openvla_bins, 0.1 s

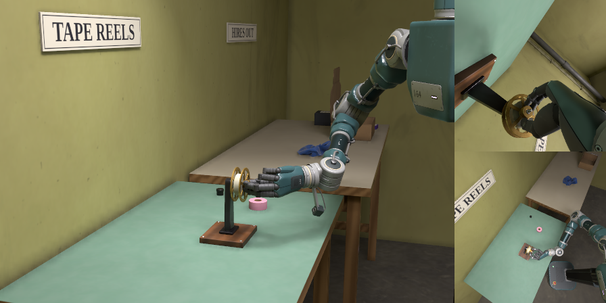R 60 87 1470, -95 -6 29, -30 23 -93, 23, tips 16 27 124, 24 65 125, 6 64 125, -10 43 56, -22 42 51. Base. Camera 541, 0 -98 -21

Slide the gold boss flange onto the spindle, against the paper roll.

133 128 127 128 128 128 96 128 129 128 128 129 128 128 128 128 128 127 129 128 128 128 128 128 128
